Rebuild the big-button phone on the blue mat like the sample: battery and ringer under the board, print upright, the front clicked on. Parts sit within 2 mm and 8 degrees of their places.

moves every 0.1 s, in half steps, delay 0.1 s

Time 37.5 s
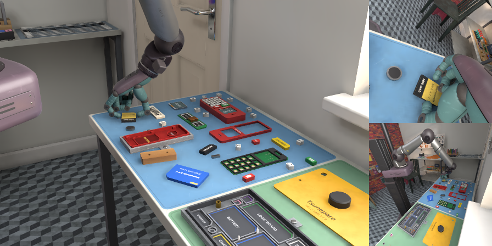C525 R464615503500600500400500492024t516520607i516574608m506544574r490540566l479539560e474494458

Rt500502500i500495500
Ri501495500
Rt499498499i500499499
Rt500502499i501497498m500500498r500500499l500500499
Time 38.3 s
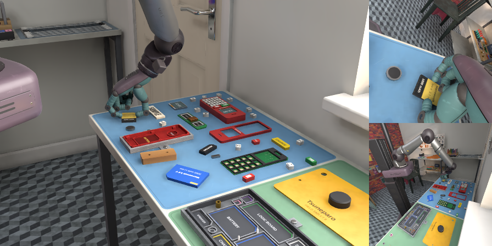C525 R464615503500600500400500492020t517522606i517570607m506544571r490540563l479539557e474494459

Rm500500497r500500497
Rm500500497r500500497l500500498
hold
Rm500500497r500501497l500500498
hold
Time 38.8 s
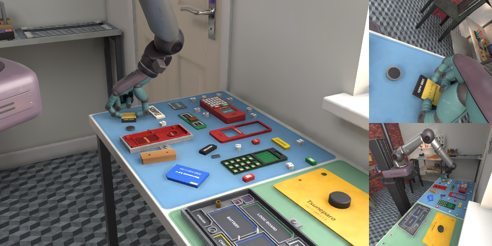C525 R464615503500600500400500492020t517522607i517570608m506544567r491540559l479540554e474494459

R500496498m500500497l500501498
R500492498m500501498r499501499
R499476498
R499454498
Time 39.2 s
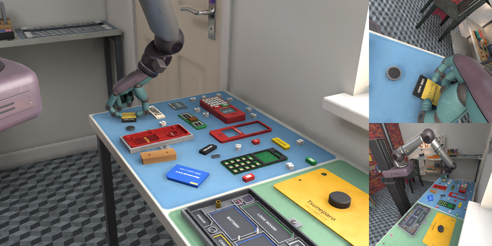C525 R464615503500600500400500492020t517522607i517570608m506544563r490541557l479541551e474493458

R504436491502508500500r500502499l500501500
R511426478502522500500
R523434456500544502500
R534452434500568502500
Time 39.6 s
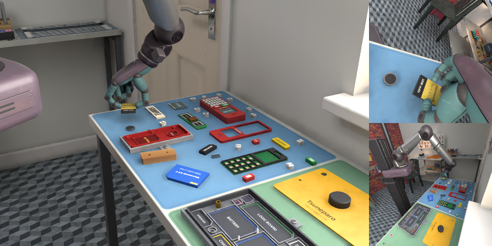C525 R464606502500600500400500496021t517522607i517570608m506545563r490543556l478542551e473486455

R545472414500586502500
R550488399500598500500e525444385
R552496393500604500500e522450378
R549500388500606500500e521458374
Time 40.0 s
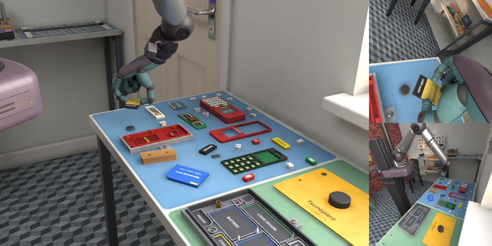C525 R470600491500600500407499537021t517522607i517570608m506545563r490543556l478542551e476476439

R543510393500598500500
R534524405500586500500
R525540428498564500500
R514552456500540500500
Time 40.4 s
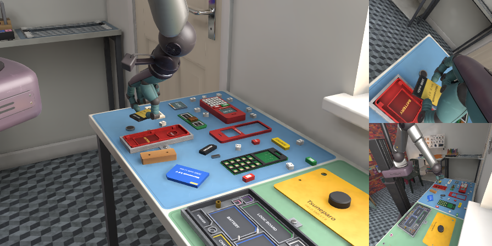C525 R477602474500600501441499581021t517522607i517570608m506545563r490543556l478542551e480471419

R505550477500520500500
R500538490
R499522496
hold
